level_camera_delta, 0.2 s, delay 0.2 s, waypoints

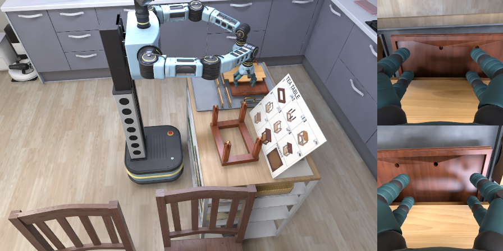R 318 1008 1211, 1 100 0, -100 1 -5, 79, tips 19 -48 131, 19 47 131, -19 48 132, -19 -48 131. L 306 1005 1429, 0 99 11, 100 0 5, 80, tips 19 48 131, 19 -48 131, -19 -48 131, -19 48 131. Base. Camera 1076, 0 75 66, 100 0 0

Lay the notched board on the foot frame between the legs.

R495480505501501500501t500500500i500500500m500500499r500500500 L500480495501501500501t500500500i500500500m500500500r500501500 B500500500
